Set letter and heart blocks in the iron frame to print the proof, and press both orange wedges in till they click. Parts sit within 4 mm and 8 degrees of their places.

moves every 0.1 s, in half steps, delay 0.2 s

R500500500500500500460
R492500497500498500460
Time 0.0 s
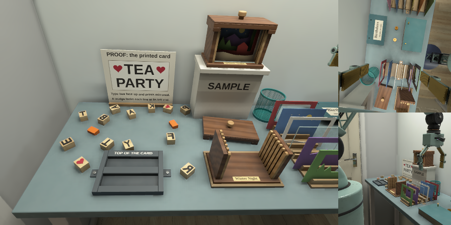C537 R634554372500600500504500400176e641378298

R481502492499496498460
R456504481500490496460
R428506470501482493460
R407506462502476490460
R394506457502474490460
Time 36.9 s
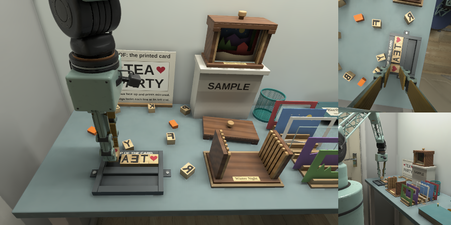C537 R465599340499600499504499400033e535432291

hold
hold
hold
R502508499
R502518499
R502528499501502502500
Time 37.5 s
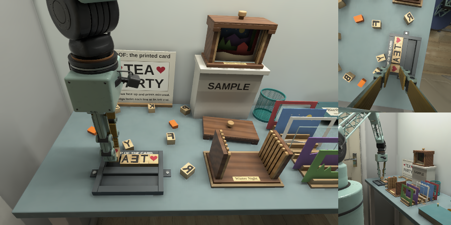C537 R465599340500600500504500400033e534432291

R502530499
R504524498
R504516498
R502506499
hold
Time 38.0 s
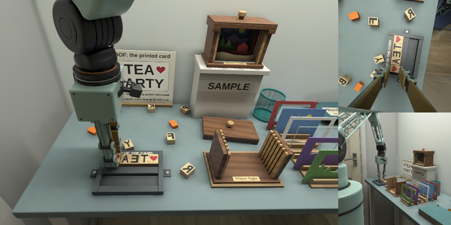C537 R466605340499600500504500400033e533436292

hold
R500500500500500500514
hold
hold
hold
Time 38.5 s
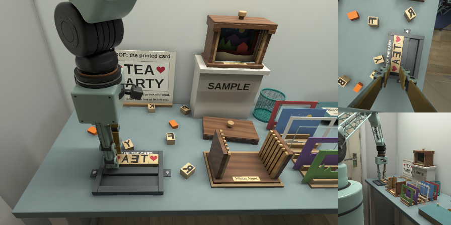C537 R466606340499600500504500400033e533436292

hold
hold
R500494500
R500482500
R510472513499496494500
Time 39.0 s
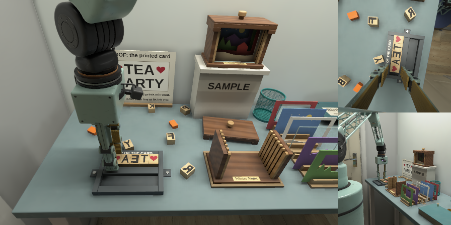C537 R466606340499600500504500400047e533436292

R527468538500490482500
R543478564503484468494
R556490582505478460500
R563500592508476456500
R566504593510476455500
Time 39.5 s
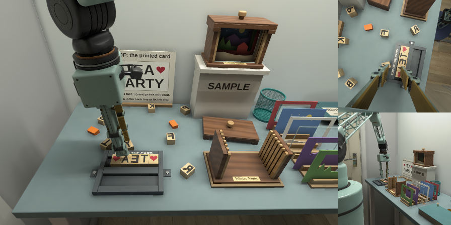C537 R473599349514599502513500401041e533437294

R565504591514476454500
R567504590517474452500
R569504589521474455500
R569506589523474456500
R568506587523474456500
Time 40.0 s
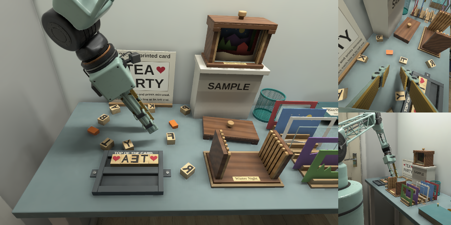C537 R490599373548586516534498406042e527457301

R568508587525472455500
R566508584525474459500
R561512573526478466500
R549516557521482475500
R532518536513488485500
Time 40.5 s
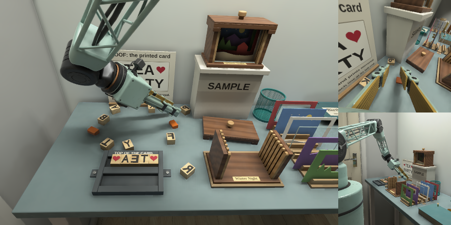C537 R508601396568561541553499415042e523474305

R517514518507494492500
hold
R503502501
hold
hold
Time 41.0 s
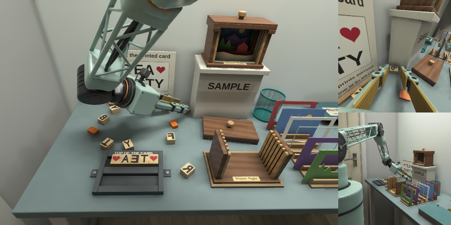C537 R514604403570551551558500419042e523481307

hold
hold
R505510506500498500500
R511520510
R515524513
R512522512
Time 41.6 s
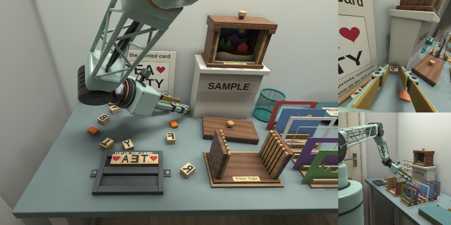C537 R514605403570550551559500419041e523481307

R508514507
hold
hold
R498498501500498500460
R500500500500500500460
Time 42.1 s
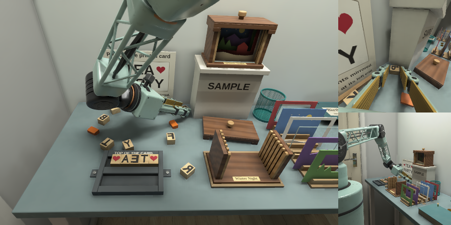C537 R517609406570550551559500419042e524485309

R500500500500500500460
hold
hold
hold
hold
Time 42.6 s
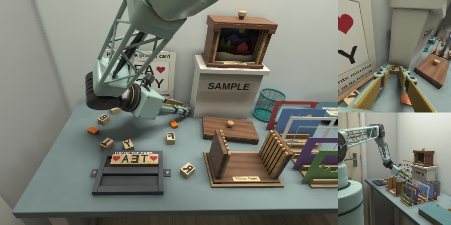C537 R517609406569550552560500420033e524484309

hold
R500486500
R496472497
R480458481500498500500
R459456460
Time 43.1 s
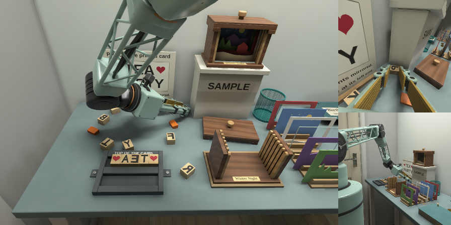C537 R517608406569550552560500420033e524484309

R436470435499496498500
R421490422499494498500
R418502419501492497500
R421506422501492497500
R433514434500494500500
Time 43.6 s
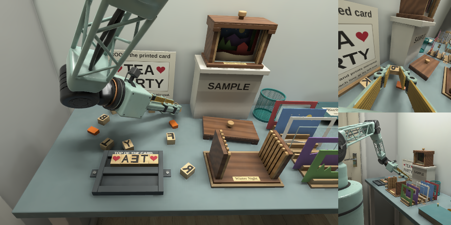C537 R504600393567551555563500422033e518476298

R447522450498496501500
R470528470
R488530488
R497532499
R500526500
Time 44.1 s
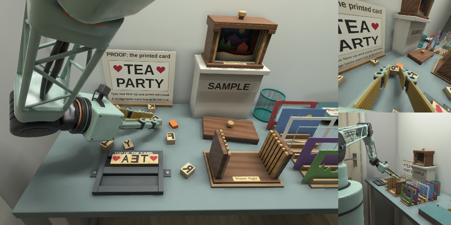C537 R488604377565549558567499426033e509482286

R500512500501498502500
R500504500
hold
hold
R500502500500500500514
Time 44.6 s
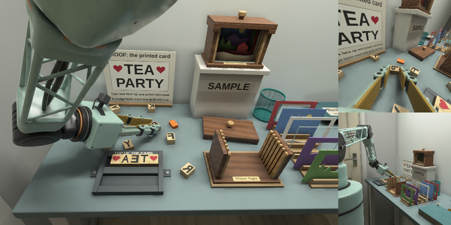C537 R488609377564550559567500426033e509486286

hold
hold
hold
R501498502496500502500
R501496502491500509500
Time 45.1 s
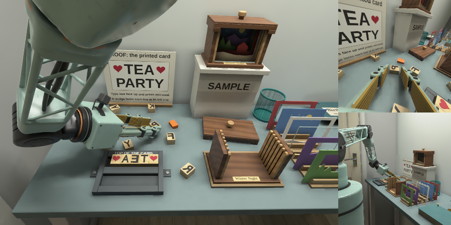C537 R488610377564550559567500426047e509486286

R504492503483500519500
R505488502471502532500
R507488506459502544500
R508486507451502552500
R508488507450502554500
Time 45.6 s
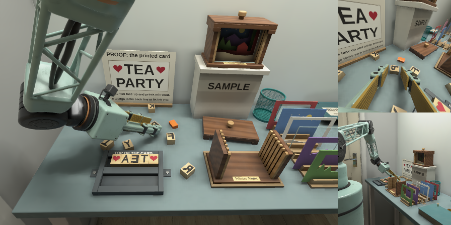C537 R488608378557563552568500426047e514473289

R506492508451502552500
R506496508455502550500
R507498510458502546500
R509500509462500542500
R505500506472500531500
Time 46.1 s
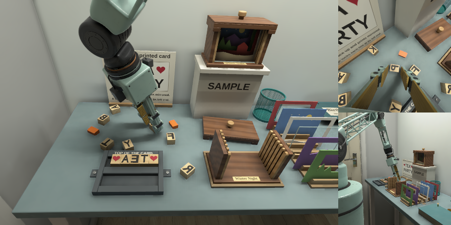C537 R490607379523595520567500426047e537446305

R502502504483500519500
R499500503
R501500502495502504500
R500500500
hold
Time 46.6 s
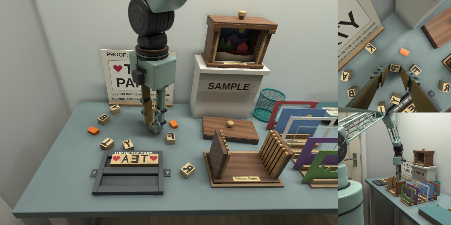C537 R491607380501600501568500426047e549442316

hold
hold
R502504499500498500500
R502506499500498500460
R500506500500498500460
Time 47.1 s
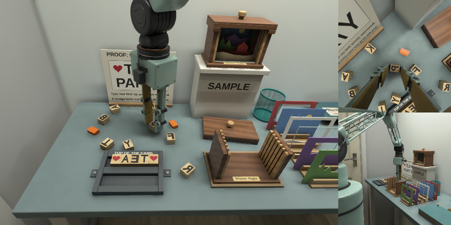C537 R491607381500600500567500426047e550442316

R500502500500500500460
R500500500500500500463
hold
hold
hold
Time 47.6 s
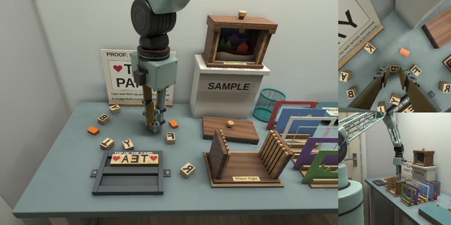C537 R492607380500600500568500427034e550443316

hold
R500488500
R500474496500502500500
R501458478500510500500
R500452453500518500500
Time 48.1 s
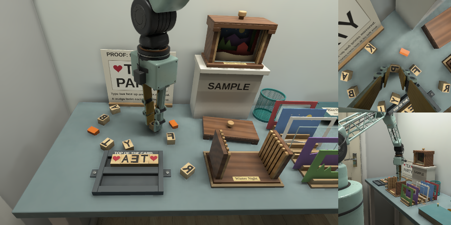C537 R492606380500600500568500426033e550442316

R502464420500528500500
R501480395499536498500
R501492385496542497500
R501494385496542497500
R502496386495542498500
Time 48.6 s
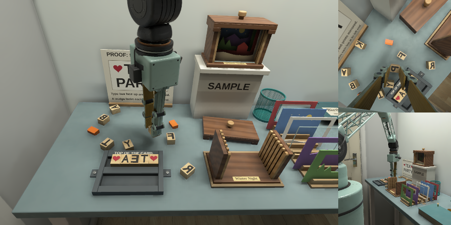C537 R492597362499600502548502412033e551428306

R501498389495542498500
R502502397495538498500
R501506413496532500500
R500510440496522500500
R501514469497512499500
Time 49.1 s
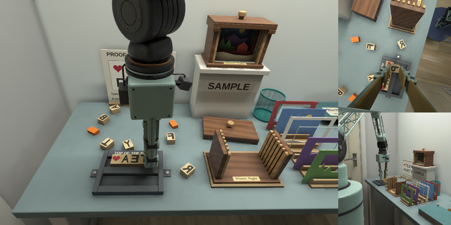C537 R492597333499600502512502401033e547417290

R501510488
hold
hold
hold
hold
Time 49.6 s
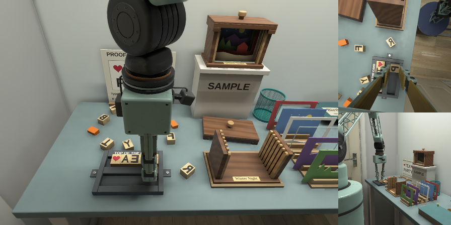C537 R493599326500600501504501400033e545416286

hold
R500510500
R500518500499500498500
R500528500
R502530499
R504524498
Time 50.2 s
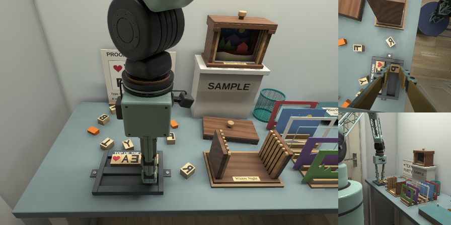C537 R493601326500600500504500400033e544417287

R504514500
hold
R502502499
hold
hold
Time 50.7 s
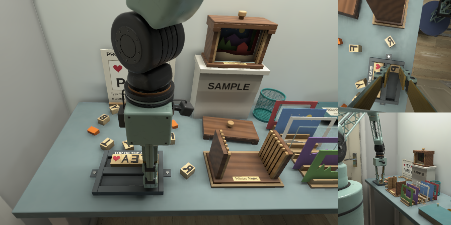C537 R493606326500600500504500400033e542421289

R500502500498500501514
hold
hold
hold
R500496500
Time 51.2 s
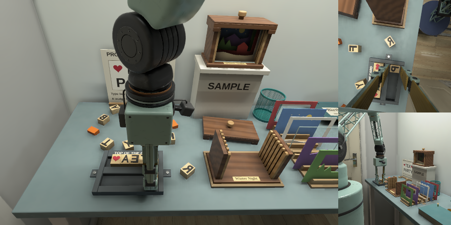C537 R493606326500600499504499400047e543421289

R500486500
R496474506502496499500
R480468534500472496500
R463470566501446493500
R451484592502428490500
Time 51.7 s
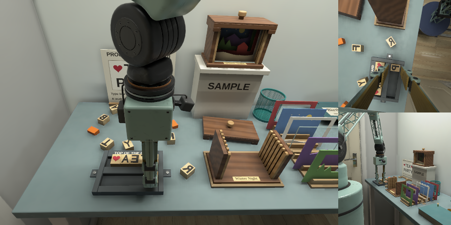C537 R493602327500600500507500400047e544419288

R444494602504416489500
R440502608507412492500
R441502610511412495500
R445498608514414496500
R446500605514414498500
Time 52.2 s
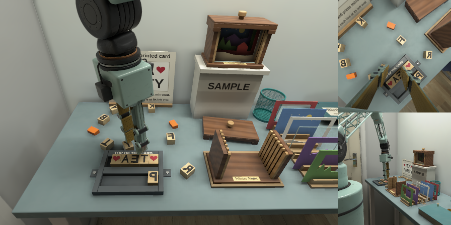C537 R479599352508600504571498429047e539430295

R448502600515418499500
R450500596516422501500
R452500591515426504500
R459502586513430505500
R462502584512434507500
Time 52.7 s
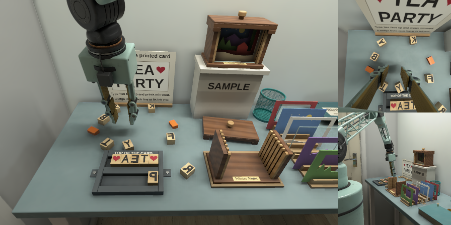C537 R465599378502599517600498497047e536444302

R462504580512438507500
R464508574511442508500
R471512560508456507500
R481516540505472506500
R489512519504486505500
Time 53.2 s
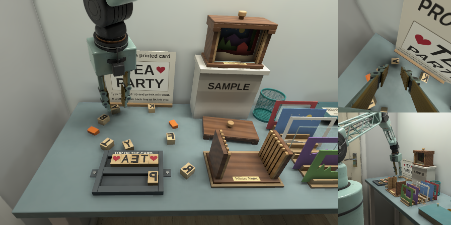C537 R455600399488597521586499552047e538454311

hold
R501500502504500503500
hold
hold
hold
